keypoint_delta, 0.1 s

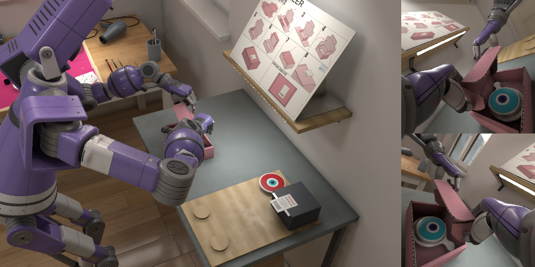R 4 970 1092, 14 94 32, 40 -35 85, 18, tips 15 30 124, 20 64 125, 4 63 125, -12 60 122. L -48 972 1229, 36 92 -17, -83 40 39, 14, tips 15 -26 124, 15 -67 125, 7 -43 75, -10 -40 66. Base. Camera 1891, 0 66 75, 100 0 0

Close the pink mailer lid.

R493507497504499506500501498t500502500i501500500m500499499r500501500 L490509500512495490502496492t504498500i500500500m500500499r500500500 B500500500
